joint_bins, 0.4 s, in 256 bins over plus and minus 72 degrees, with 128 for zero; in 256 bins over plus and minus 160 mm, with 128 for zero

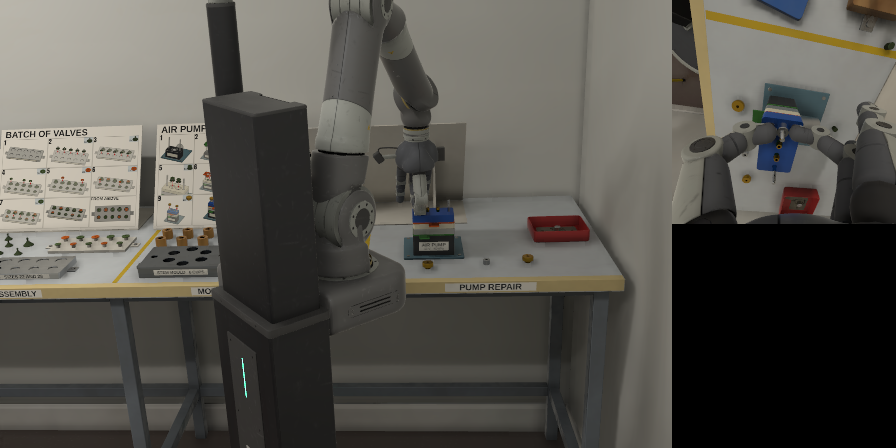R joints -14 11 17 121 -18 55 -39, 434 222 913, 1 2 -100, 53 85 3, 15, tips 0 -21 157, 30 103 174, 0 17 160, -30 103 173. Torso joints 661. Base. Camera -698 -1167 1521, 51 79 -33, 83 -56 -5

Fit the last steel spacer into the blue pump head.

128 128 128 128 128 128 128 45 128 126 128 128 145 116 128 132 128 128 142 119 128 128 128 128
